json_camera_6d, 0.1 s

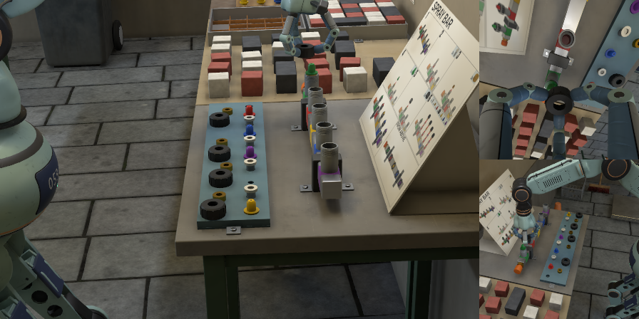R 135 -222 1660, 4 91 42, -98 -5 20, 37, tips 0 -26 132, 23 14 132, -24 14 132. Base. Camera 647, -4 -91 -41
{"arm": {"position": [0.135, -0.222, 1.660], "rotation": [-0.198, 0.416, -0.888, -0.979, -0.048, 0.196], "gripper": 0.037, "thumb": [0.000, -0.026, 0.132], "index": [0.023, 0.014, 0.132], "middle": [-0.024, 0.014, 0.132]}, "base": [0.000, 0.000, 0.000]}

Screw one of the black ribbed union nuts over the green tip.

{"arm": {"position": [0.150, -0.222, 1.669], "rotation": [-0.189, 0.421, -0.887, -0.981, -0.036, 0.192], "gripper": 0.022, "thumb": [0.000, -0.019, 0.129], "index": [0.013, 0.007, 0.127], "middle": [-0.013, 0.008, 0.127]}, "base": [0.000, 0.000, 0.000]}
